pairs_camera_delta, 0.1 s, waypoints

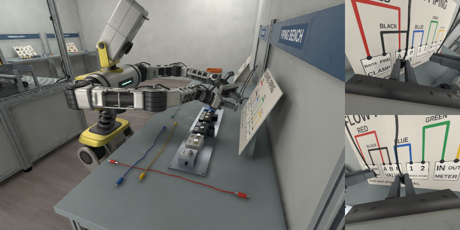R 303 -41 879, 94 32 9, -6 42 -91, 13. L 367 -84 977, 49 64 -59, -85 22 -47, 12. Base. Camera 497, -2 -91 -42

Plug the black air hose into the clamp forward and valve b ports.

R: position x=+0 y=+1 z=+0 rotation rx=-0.1 ry=-0.1 rz=+0.0 grip=-13 | L: position x=+0 y=+0 z=+0 rotation rx=+0.1 ry=+0.3 rz=+0.3 grip=-12 | base forward=+0 left=+0 turn_left=+0.0
